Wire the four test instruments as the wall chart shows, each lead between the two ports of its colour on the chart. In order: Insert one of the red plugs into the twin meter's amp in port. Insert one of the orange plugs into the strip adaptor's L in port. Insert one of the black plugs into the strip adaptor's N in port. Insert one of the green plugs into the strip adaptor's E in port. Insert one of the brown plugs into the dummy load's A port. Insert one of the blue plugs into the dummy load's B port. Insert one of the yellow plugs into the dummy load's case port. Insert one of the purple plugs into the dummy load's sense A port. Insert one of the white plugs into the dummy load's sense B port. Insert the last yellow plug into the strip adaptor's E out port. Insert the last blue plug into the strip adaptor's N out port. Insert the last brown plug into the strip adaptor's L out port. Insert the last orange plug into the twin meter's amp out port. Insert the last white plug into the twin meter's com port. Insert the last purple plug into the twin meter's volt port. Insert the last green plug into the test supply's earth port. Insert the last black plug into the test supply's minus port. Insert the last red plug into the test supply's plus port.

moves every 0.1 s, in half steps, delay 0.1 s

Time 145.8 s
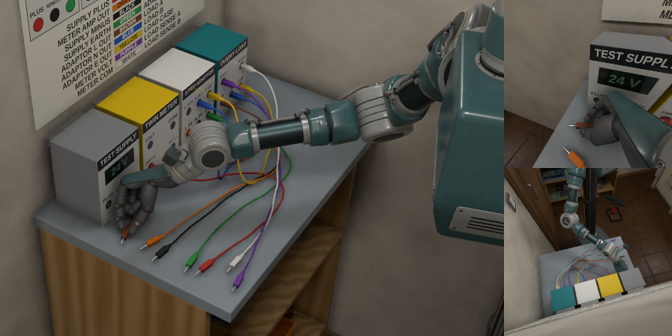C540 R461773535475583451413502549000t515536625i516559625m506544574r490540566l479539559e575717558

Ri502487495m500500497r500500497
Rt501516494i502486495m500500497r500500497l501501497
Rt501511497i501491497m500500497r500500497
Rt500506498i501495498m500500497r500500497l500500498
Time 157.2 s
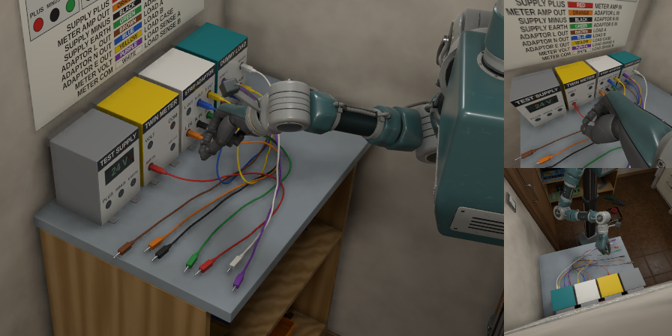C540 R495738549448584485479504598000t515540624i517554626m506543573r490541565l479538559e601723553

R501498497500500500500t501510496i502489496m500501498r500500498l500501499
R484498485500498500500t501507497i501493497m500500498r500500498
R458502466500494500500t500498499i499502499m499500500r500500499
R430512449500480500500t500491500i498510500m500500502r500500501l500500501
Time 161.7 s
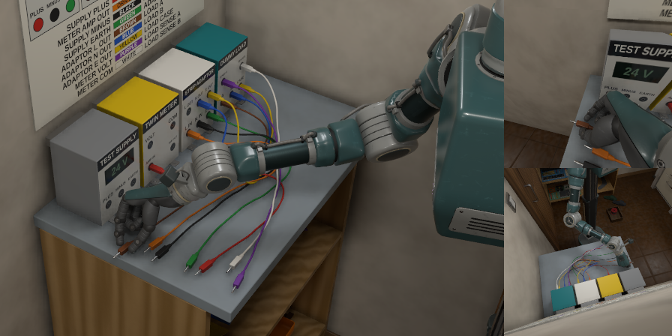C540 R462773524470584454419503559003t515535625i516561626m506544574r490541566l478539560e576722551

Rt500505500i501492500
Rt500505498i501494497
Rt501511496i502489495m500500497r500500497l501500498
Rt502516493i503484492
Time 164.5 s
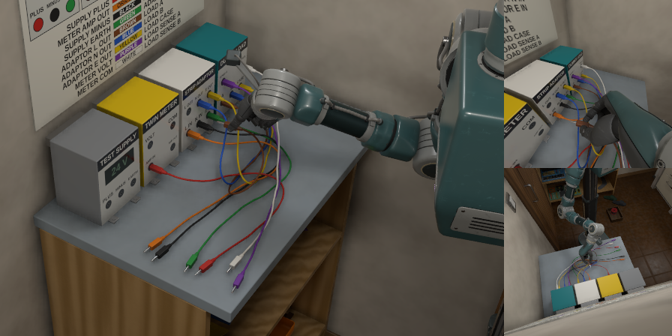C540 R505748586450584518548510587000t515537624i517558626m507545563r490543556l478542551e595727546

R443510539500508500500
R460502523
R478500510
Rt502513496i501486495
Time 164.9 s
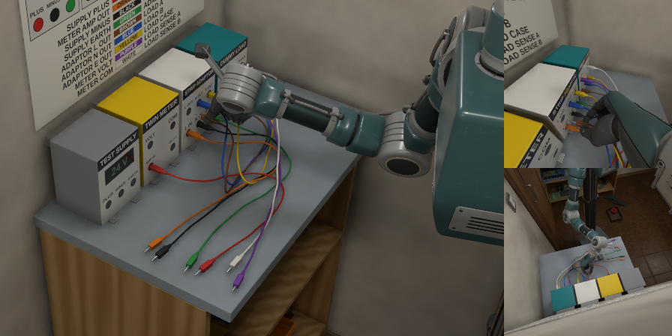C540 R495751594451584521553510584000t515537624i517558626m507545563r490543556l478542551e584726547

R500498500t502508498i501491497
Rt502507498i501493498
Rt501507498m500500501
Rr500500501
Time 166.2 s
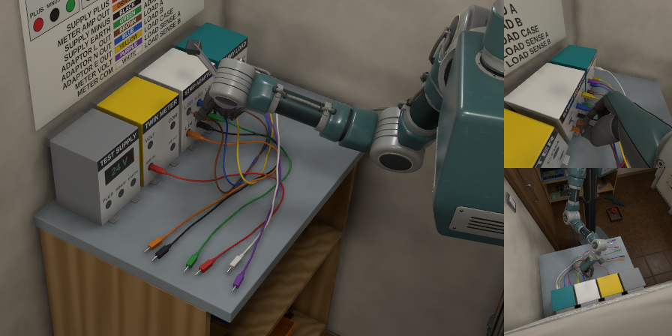C540 R492751596451585519550510586000t516537624i516558626m507545563r490543556l478542551e582725549

R490498502t502510497i502489496
R491498504t502512496i502487495
Rt503514495i503485494
R497500499t503516494i503483493
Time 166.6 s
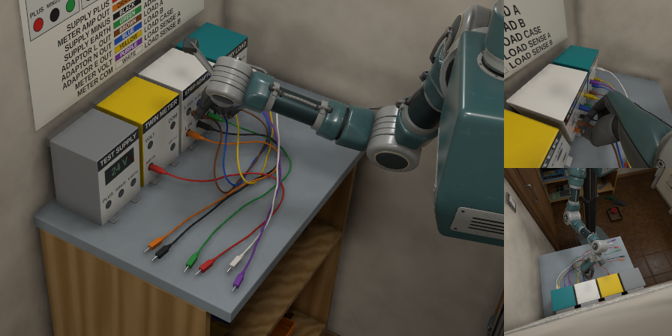C540 R491751598452585519551510586000t515537624i516558626m507545563r490543556l478542551e580724549

Rt503518493i503481492
Rt504520492i504479491
Rt505529486i506471485
R496498500t505530485i506470484
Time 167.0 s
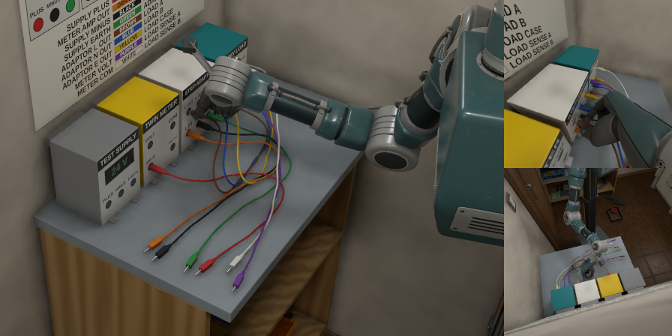C540 R491751598452585519551510586000t515537624i516557626m507545563r490543556l478542551e580724549

R492498502i506469484
R487498501
R482496504t506529486
R478496504
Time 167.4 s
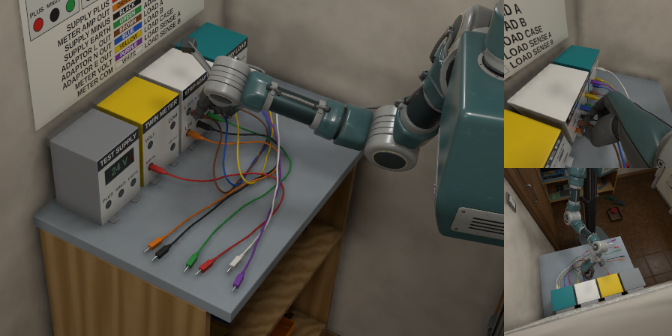C540 R490751598452586519551510585000t513539623i516558626m507545563r490543556l478542551e579724549

R474498505
R471498504t507529486
R472498502
R473498499
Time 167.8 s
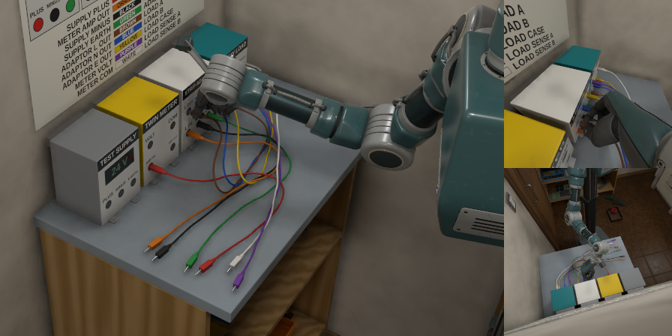C540 R488750598452586519552509585000t507540622i516558626m507545563r490543556l478542551e576723549

hold
R478500499
hold
hold
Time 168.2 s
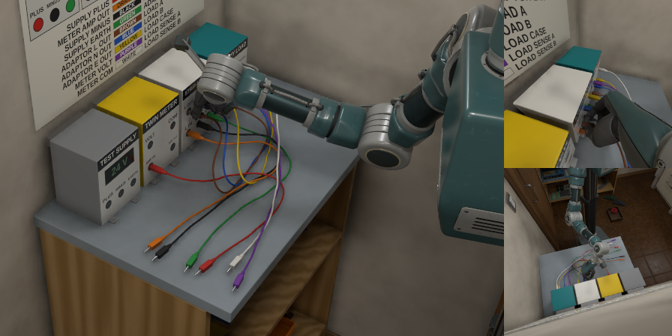C540 R488750599453586520552509585000t506541622i516559626m507545563r490543556l478542551e576723549

hold
R477502497
R475502498
R473504499
R476504500
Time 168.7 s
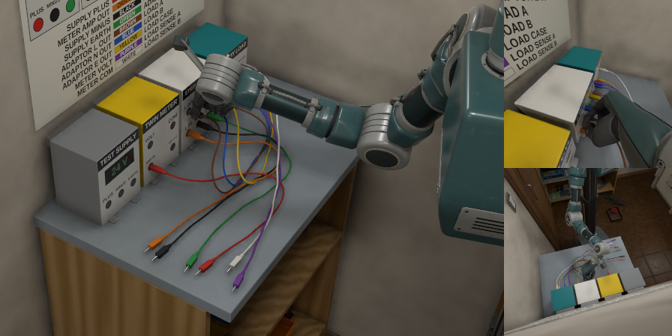C540 R487750599453586520552509585000t506541622i516559626m507545563r490543556l478542551e574723549

R483502501
R484500503
hold
hold
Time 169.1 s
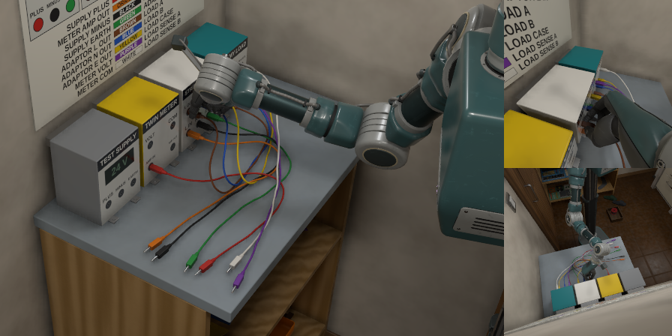C540 R486750599453586520552509585000t506540622i516559626m507545563r490543556l478542551e574723549

R497500497e510498508
R506498495t509521492i505474489
R508498494t502508498i501491497
R509492491t499500499i500501500
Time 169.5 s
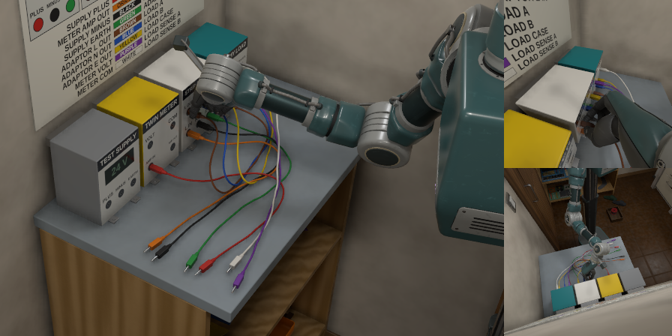C540 R487750599452585520551509585000t508540622i516559626m507545563r490543556l478542551e576723550

R515466484498494501500t499500499i500502500
R521440475496486502500t499499499i500501499
R521448444492470506500t500496500i500502499m500500501r500500501l500500501
R514480415486456508500t504492502i499504500m500499505r500500503l501498503e559508504
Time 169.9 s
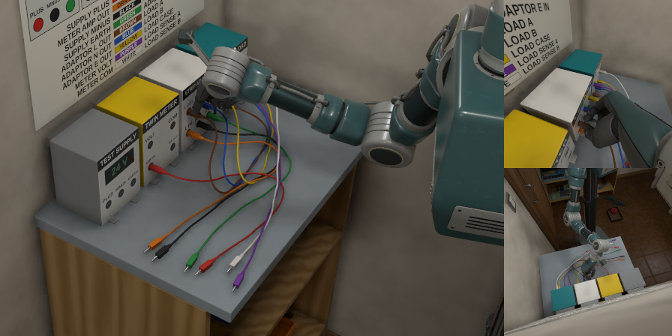C540 R490743595449585514545512589000t506538622i516561626m507545563r490543556l478542551e582723551

R501506401484446508500t506493502m500499504r500499503l501497504e560506501
R492514405485442505500t506495502i500501500m500499507r500498506l501498506e548502504
R482518409488442503500t504497501m499500504e536498506
R477518412495440503500m499501504r500500503e525494511
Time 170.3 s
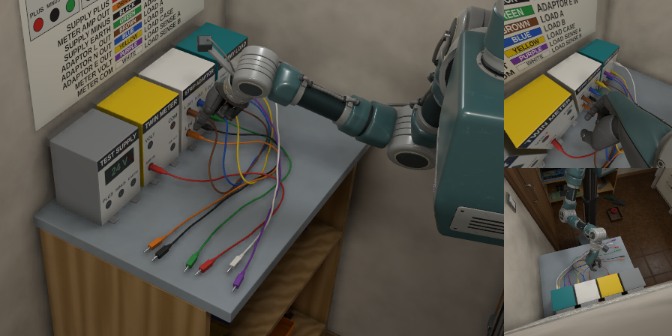C540 R489743575446583485508523597008t513531624i515565626m507543569r490541562l479539557e593724551

R475516412499440503500t502499500m500500502r500500502l500500502e517492514
R475516412503440503500t501500500m500500502r500500502e509492516
R472518411509442505500m500500502e504492514
R472522411515444509500m500500502r500500502
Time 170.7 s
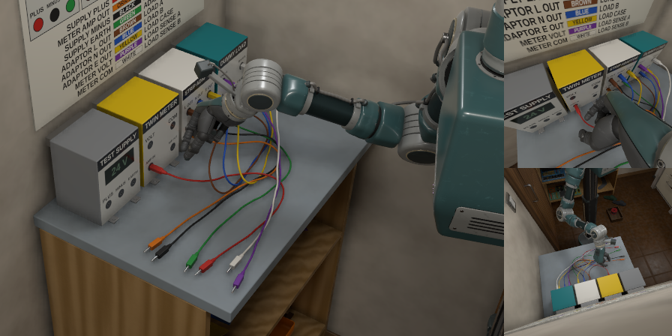C540 R485747556456582464467523592009t515530624i516564626m506544572r490541565l479539559e595723553

R472532411517444512500t501506499i501494499m500500501r500499500
R476542414517448514500t501501500i500498500m500500501r500500501
R482558431516454515500t501507498i501493498m500500499r500500499l500500499
R490570450513462514500t500498500i499501500m500500501r500500501l501500500
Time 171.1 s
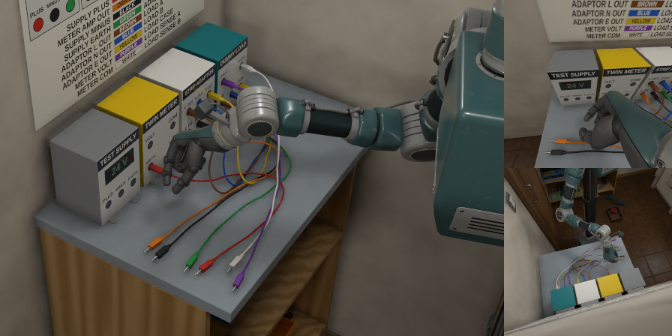C540 R480753540464583458437511577004t515533624i516561625m506544574r490540566l479539559e595723553

R495568469509476509500l500500501
R498554481l500500501
R500534491501498502500
R502516495
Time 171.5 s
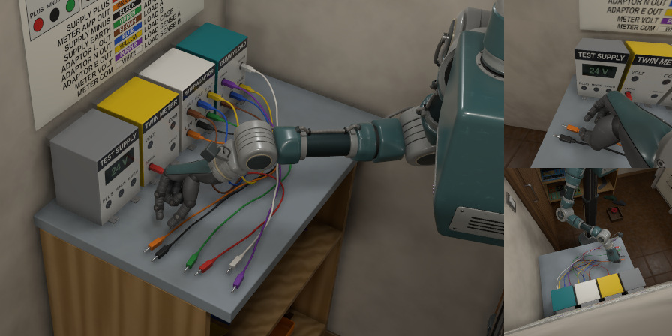C540 R479767532466584457423502564006t515531624i515562625m506544574r490540567l479539560e596724551

R501504497
hold
hold
hold
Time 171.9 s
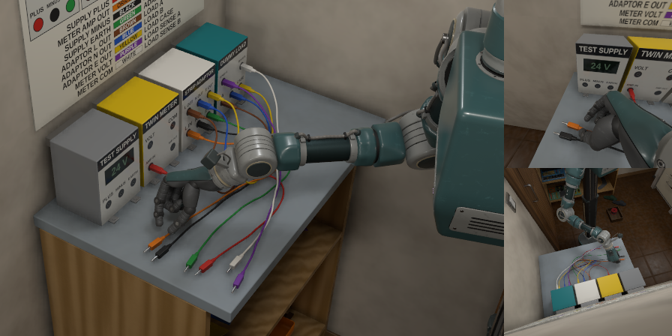C540 R479768532466583457423502564006t515531624i515562625m506544574r490540567l479539560e596725551

R492508493500498500500
R486518489
R487522491499498498500
R495518494
R496510486
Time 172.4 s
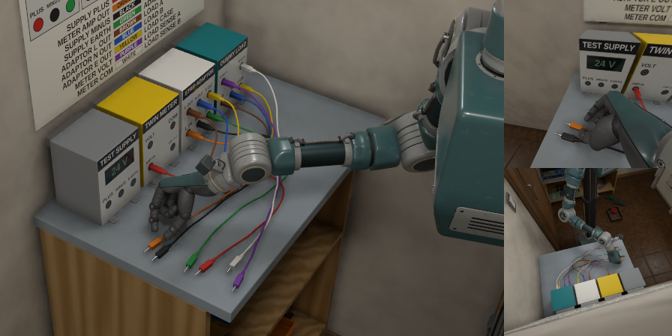C540 R476772531467584456422503563006t515531624i515562625m506544575r490540567l479539560e593725549

R493506481
R492502484
R497502493
R501502497
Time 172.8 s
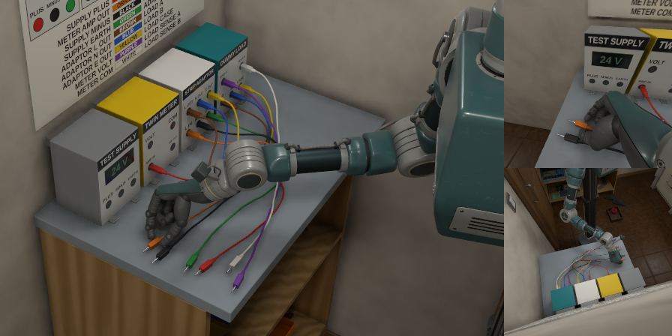C540 R475773528467584456422503563007t515531624i515562625m506544575r490540567l479539560e592726547

hold
hold
Rt500501501i500499501
Rt500504501i501497501
Ri501496500
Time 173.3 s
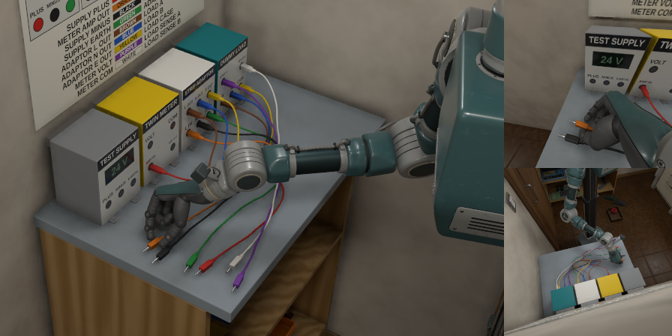C540 R475773528467583456422503563006t515531624i516561626m506544574r490540567l479539560e592726547

Rt500506500i501493500
Rt499507500i500494500
Rt499505499i500497499
Rt500510496i501492496m500500498r500500498l500500498
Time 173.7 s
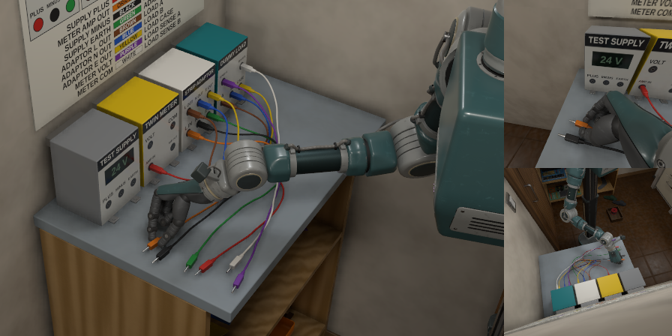C540 R475773528467583456422503563001t516534626i516557627m506544574r490540567l479539560e592726547

Rt501516494i503486494m500500497r500500497l501500497
Rt501518493i503484493m500500497
Rm500500497r500500497l501501497
Rm500500497r500500497
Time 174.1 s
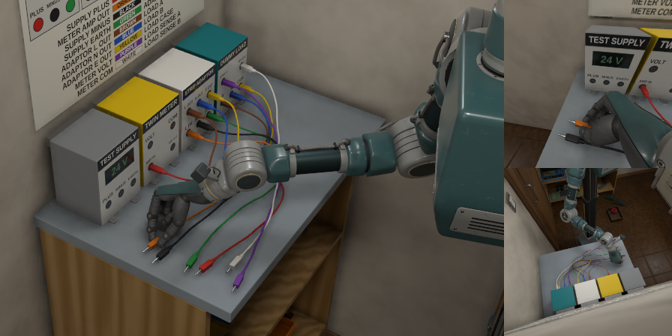C540 R475773528468584456422503563000t516536625i517556625m506544571r490540564l479539557e592726547

Rm500500497r500500497l500500498
Rm500500497r500500497l500500498
R501494497
R508464498500504500500m500500497r500500497l500501498e505494511
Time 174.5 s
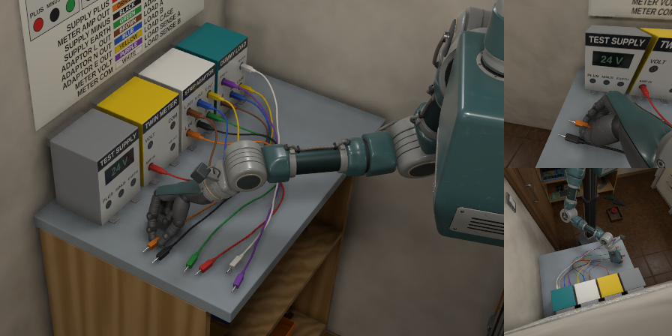C540 R475773528467584456422503563000t516536624i517556625m506544568r491540560l479539555e592726547

R515426500497512497500t501514495i502486495m500500497l500501498e511494515
R536398501491528491500t501509497i501491497m500500497r499501498l500501498
R553392506484544485500t501511497i501489496m500501497
R567406526482554484500t501512496i501487495l500501499
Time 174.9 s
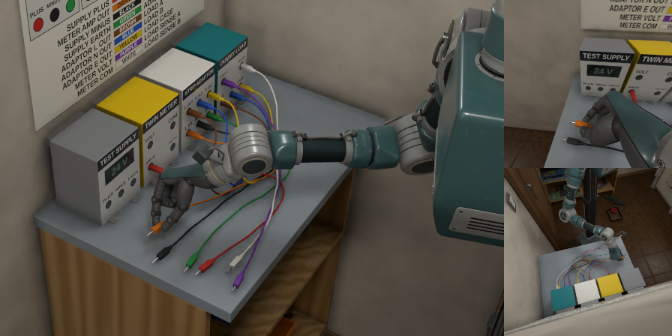C540 R480758529465583457432509573000t515536624i517557626m507544564r490541557l479541552e595727547

R569428550481558487500t502514496i502486495r500501499
R568456570484560490500t503516495i503484494
R564478581488562492500r500502499e532504483
R559494585494564496500t502516494e531504481
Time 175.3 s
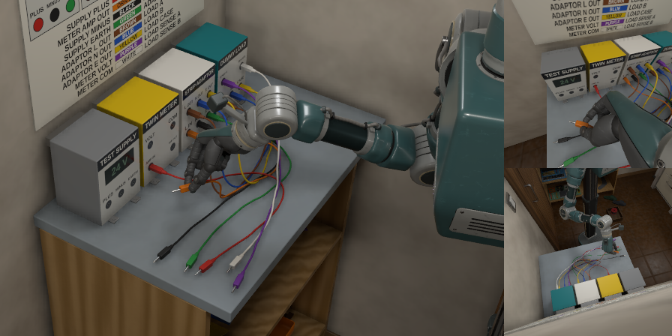C540 R491745538456581462463522590000t515536625i516557626m507545563r490541556l478542551e599728543

R554506589499564498500e524508476
R545522589505564497500e511512471
R532540589510564498500e493512470
R506564581515562495500e467514467
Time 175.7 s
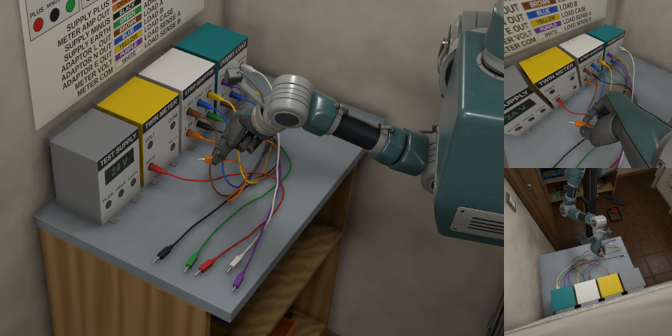C540 R502747560444582487512523596000t515536624i517557626m507545563r490543556l478542551e604730537

R481582573519558493500e437514468
R455576560516546492500
R442556551511530495500
R443528539505516497500
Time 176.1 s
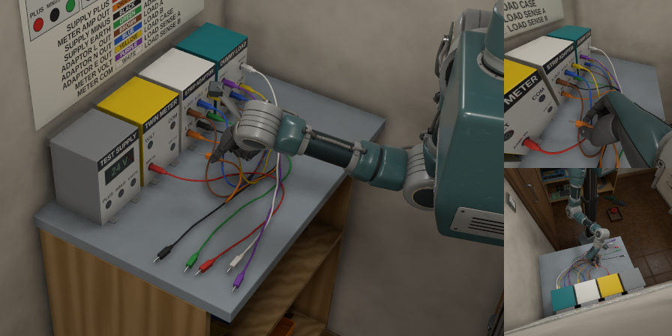C540 R499761575448584514544513589000t515536624i517557626m507545563r490543556l478542551e593732532

R453510528
R470500516
R487498506t501512497i501488496
Rt500508498i500492498
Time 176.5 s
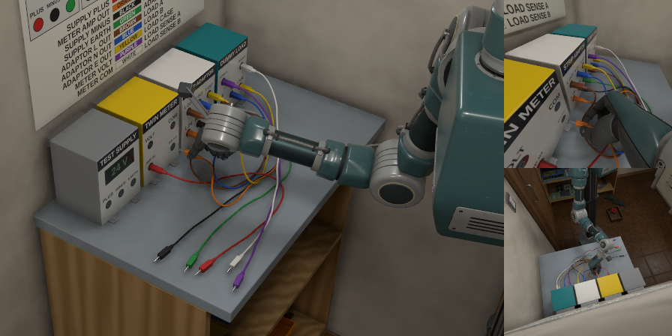C540 R488765582450584519550510586000t515536624i517557626m507545563r490543556l478542551e581731533

Rm500500501
Rr500500501l500500501
Ri502490497
R499498498t501510497i502489496
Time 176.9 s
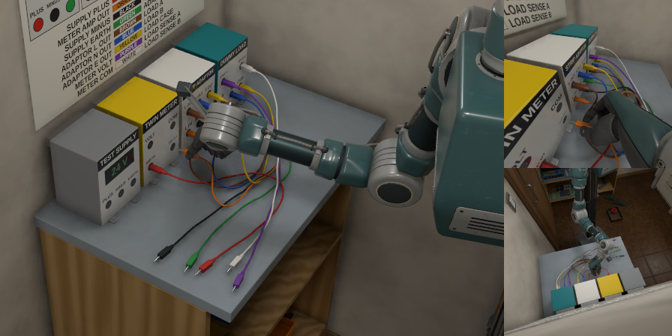C540 R488765582450584519550510586000t515536625i516558626m507545563r490543556l478542551e580731533

R497498499500502500500t501511497
R494498501502504499500i502489496r500500499l501500499
R492498502
R492500502m500500499
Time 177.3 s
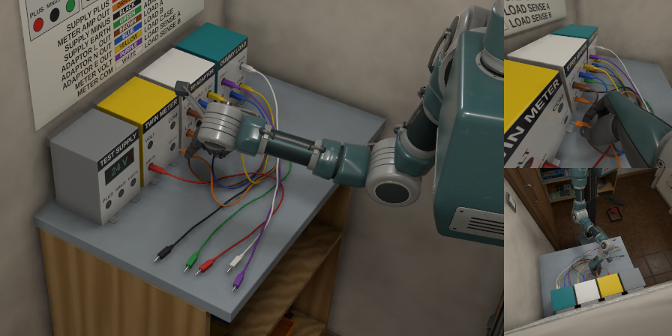C540 R487764583450584521552510585000t515536625i516557626m507545563r490543557l478542551e578730533

R493500503
R491498504
R491498504
R491498504
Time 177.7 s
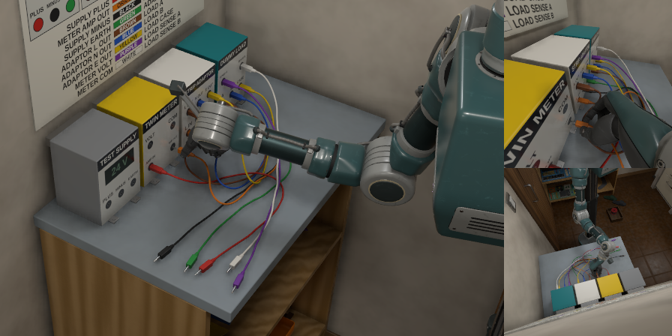C540 R485765584450584521552509585000t515536625i517557626m507545563r490543556l479542551e576730533

R488498503t501513496i501487496
R490498502t502515495i502485495
Rt503517494i503482493
Rt503519493i504480492
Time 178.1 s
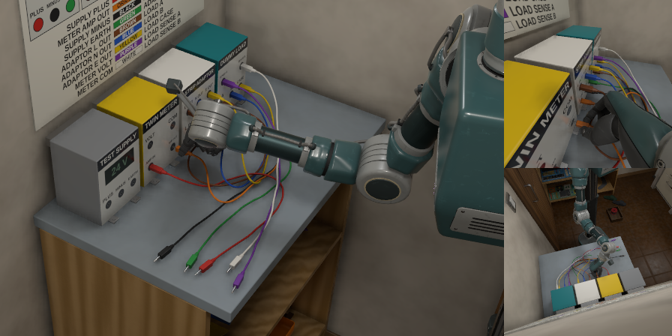C540 R484765585451584521552509585000t514537625i516557626m507545562r490543556l479542551e574729533

Rt503521492i504478491
Ri502477490
hold
Rt503522492
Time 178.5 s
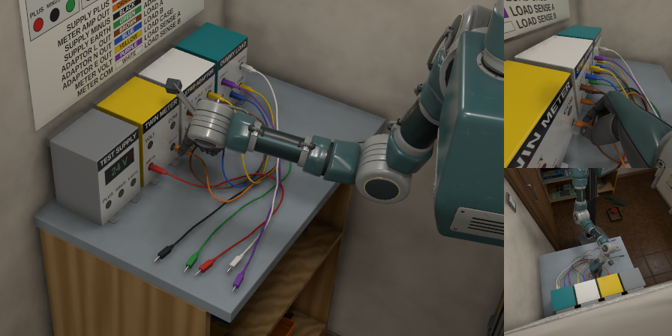C540 R484765585451584521552509585000t514537624i518557626m507545562r490543556l479542551e574729533

hold
Rt504530486i503469484
R494498501t504532484i503467482
R491498500t505533484
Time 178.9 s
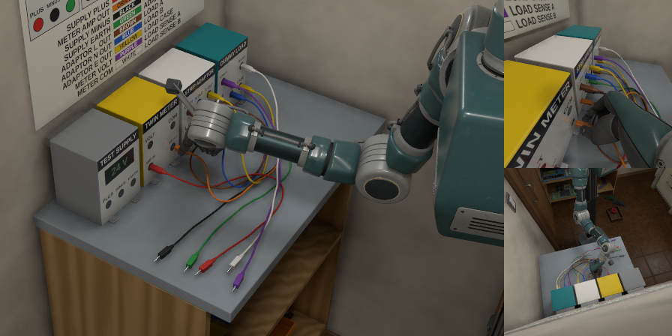C540 R484765585451584521552509585000t514538624i517557626m507545562r490543556l479542551e574729533

R489496501i506466482
R484496503e487494510
R479498503
R478498504
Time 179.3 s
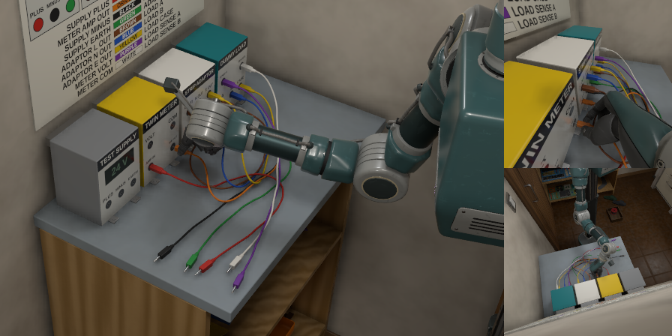C540 R483764585451585521553509585000t512538624i516557626m507545562r490543556l479542551e573729534

R475496503
R476498500
R477500497
R477500497
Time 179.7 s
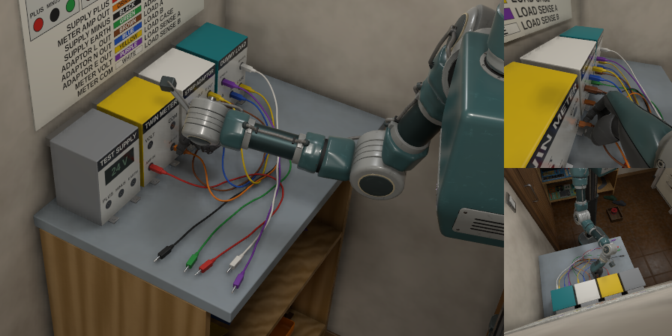C540 R481764586451585521553509584000t510539624i516558626m507545562r490543556l479542551e571728534

hold
hold
R494498496
R504496494t507524490i505472488
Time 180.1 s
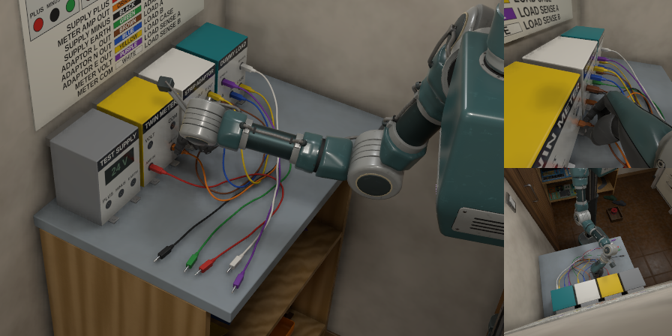C540 R481764586452585522553509584000t510540624i516559627m507545562r490543556l479542551e571728534

R506496493t502509497i502490497
R507490490t499500500i499500500
R512464488499490503500t499499500i499501500
R518438483495480504500t499498500i500500499
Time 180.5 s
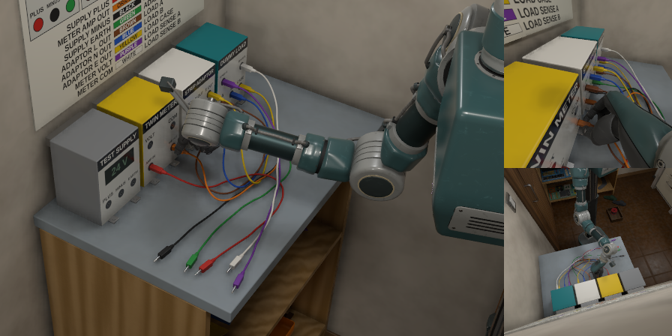C540 R481764585451584521552509585000t511539624i516561627m507545562r490543556l479542551e572729534

R522428470493464503500t500497500i500501499m500500501e552500531
R521438460491448504500t502492500i499505499m500500502r500499504l501498503
R519454450490440502500t504493500m500499507l500498505
R518468443488438503500i500502499m500499504r500498507l500499504
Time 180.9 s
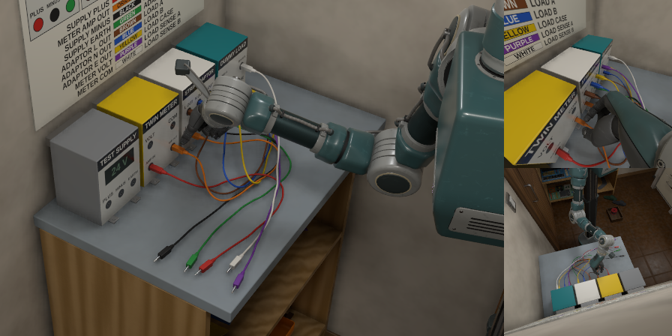C540 R485750577445584501525516596005t511534624i515563626m507545564r490542558l479540553e586729540

R520482438490438502500t503498501m500499507l500499502e567486540
R523490439491436500500i500499500r500499505l500500502
R526496437491436500500t501500500m499500505r500500502
R527500435493436499500r500500502l500500502
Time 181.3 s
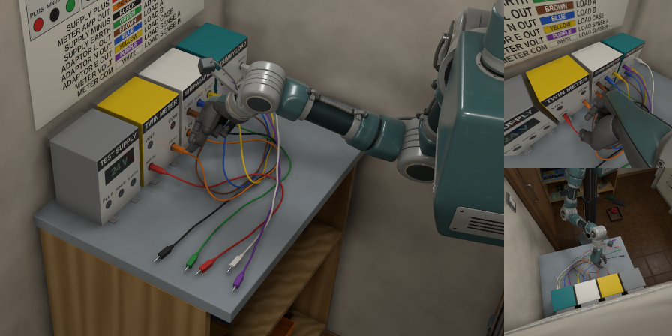C540 R490746564451582471482523596009t515530625i515564625m507543572r490540565l478539557e599726548

R531504429496436500500m500500502
R537508422498438501500m500500501l500500502
R543512407504440505500
R550518393509442509500l501500501e562476515
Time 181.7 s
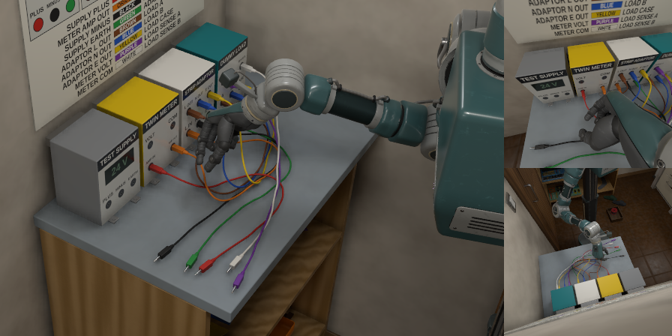C540 R497747548469581451442525578008t515530624i515564626m506543574r490540566l478539559e609721554

R556528386514452516500
R555540391515464519500
R546558408514474520500
R532570435510484517500
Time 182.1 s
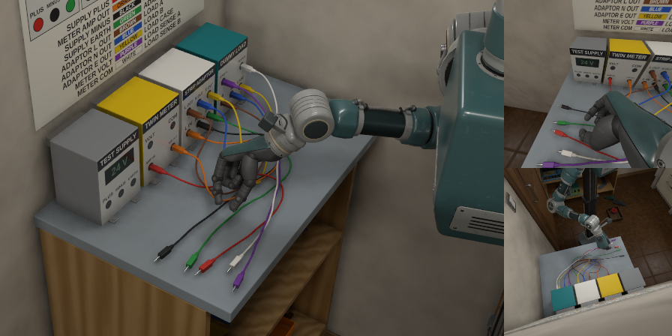C540 R508754526475583450419510557008t515530624i515564626m506543574r490540566l479539559e623720549

R520570462505492511500
R511556480502496504500
R504534489
R502516495
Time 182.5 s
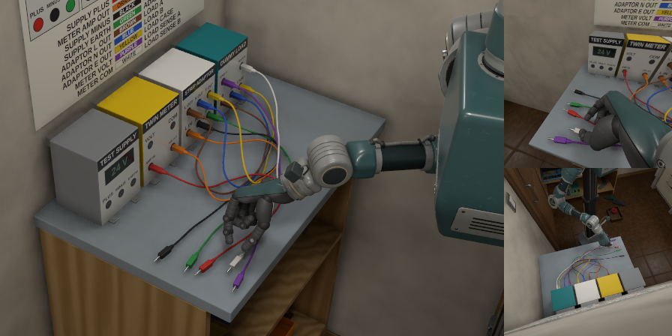C540 R512766519473583452415503552008t515530624i515564626m506543574r490540566l479539559e628721543

R501506497
hold
hold
hold
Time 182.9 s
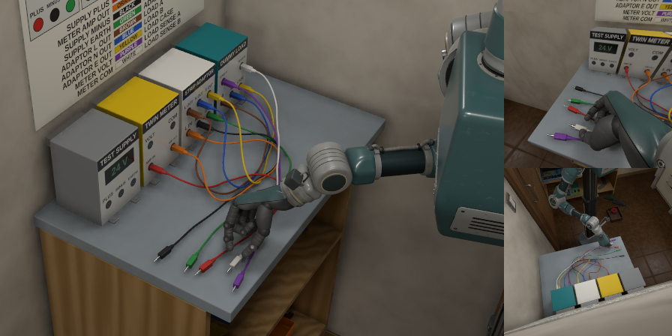C540 R512768518473583452415503552008t515530624i515564626m506543574r490540566l479539559e628721543

R497508499501498502500
R495518498
R495522498502498499500
R498518496
R503514497
